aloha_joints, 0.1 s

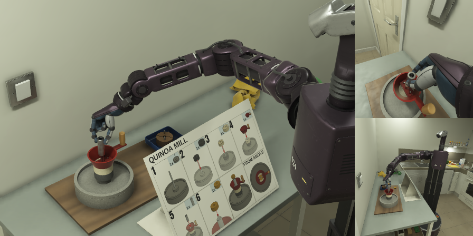R joints 53 76 -67 79 84 -33 39, 536 -440 199, 19 39 -90, 88 -47 -2, 8, tips 13 25 104, 13 53 105, 5 38 53, -9 35 47, -18 35 43. Torso joints 827. Base. Camera 577 884 1175, -16 -81 -57, -98 19 1
[0.921, 1.318, -1.163, 1.381, 1.464, -0.570, 0.685, 0.10, 0.013, 0.025, 0.104, 0.013, 0.053, 0.105, 0.005, 0.038, 0.053, -0.009, 0.035, 0.047, -0.018, 0.035, 0.043, 0.827, 0.000, 0.000, 0.000]

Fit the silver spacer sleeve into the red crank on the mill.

[0.910, 1.311, -1.165, 1.369, 1.469, -0.556, 0.675, 0.00, 0.015, 0.033, 0.102, 0.013, 0.046, 0.104, 0.005, 0.038, 0.053, -0.009, 0.035, 0.047, -0.018, 0.035, 0.043, 0.827, 0.000, 0.000, 0.000]
